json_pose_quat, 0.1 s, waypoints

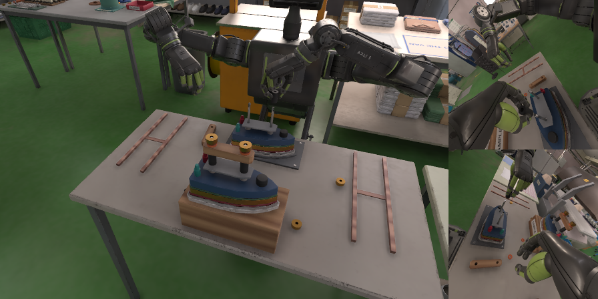R 407 -240 222, -5 2 -100, 40 91 0, 15, tips 15 32 124, 24 62 126, 6 62 125, -9 40 66, -21 39 59. L 358 19 227, 1 -3 -100, -17 98 -3, 11, tips 16 -33 124, 24 -58 125, 6 -59 125, -10 -42 56, -22 -42 51. Base. Camera 1165 142 667, -72 -26 -64, -34 94 0
{"right": {"position": [0.407, -0.240, 0.222], "rotation": [0.026, -0.207, -0.978, -0.006], "gripper": 0.015, "thumb": [0.015, 0.032, 0.124], "index": [0.024, 0.062, 0.126], "middle": [0.006, 0.062, 0.125], "ring": [-0.009, 0.040, 0.066], "little": [-0.021, 0.039, 0.059]}, "left": {"position": [0.358, 0.019, 0.227], "rotation": [0.003, -0.088, 0.996, -0.016], "gripper": 0.011, "thumb": [0.016, -0.033, 0.124], "index": [0.024, -0.058, 0.125], "middle": [0.006, -0.059, 0.125], "ring": [-0.010, -0.042, 0.056], "little": [-0.022, -0.042, 0.051]}, "base": [0.000, 0.000, 0.000]}

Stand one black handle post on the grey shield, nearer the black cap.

{"right": {"position": [0.407, -0.239, 0.222], "middle": [0.007, 0.062, 0.125]}, "left": {"position": [0.357, 0.019, 0.202], "rotation": [-0.006, -0.088, 0.996, -0.013], "gripper": 0.000, "thumb": [0.016, -0.046, 0.120], "index": [0.022, -0.051, 0.122], "middle": [0.006, -0.052, 0.121]}, "base": [-0.001, -0.001, 0.000]}
